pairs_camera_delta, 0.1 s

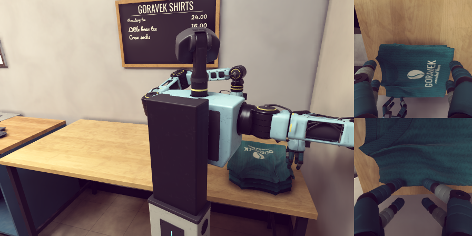R 532 209 1011, 3 94 34, 31 -33 89, 30, tips 19 -23 131, 19 23 131, -19 23 131, -19 -23 131. L 293 -5 1108, 3 94 33, 31 -32 89, 112, tips 19 66 132, 19 -66 131, -19 -66 131, -19 66 131. Base. Camera 668, -3 -94 -34

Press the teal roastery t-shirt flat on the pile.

R: position x=-3 y=+4 z=+1 grip=-1 thumb thumb_x=+0 thumb_y=+0 thumb_z=+0 index index_x=+0 index_y=+0 index_z=+0 middle middle_x=+0 middle_y=+0 middle_z=+0 ring ring_x=+0 ring_y=+0 ring_z=+0 | L: position x=+0 y=+0 z=+0 thumb thumb_x=+0 thumb_y=+0 thumb_z=+0 index index_x=+0 index_y=+0 index_z=+0 middle middle_x=+0 middle_y=+0 middle_z=+0 ring ring_x=+0 ring_y=+0 ring_z=+0 | base forward=+0 left=+0 turn_left=+0.0
